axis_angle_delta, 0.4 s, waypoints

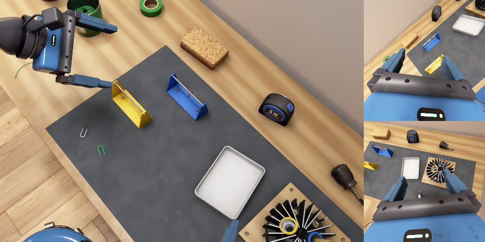R 453 -281 1022, 69 17 -70, 29 -96 5, 94. L 528 139 1014, 66 -44 -61, -74 -56 -39, 94. Camera 325 -226 1557, 33 28 -90, 67 -74 1

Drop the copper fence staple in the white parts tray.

right position: 0.1 0.0 0.0
left position: 6.1 -4.1 -3.5; rotation: 0.31 0.02 -0.95 22.2; gripper: 6.6
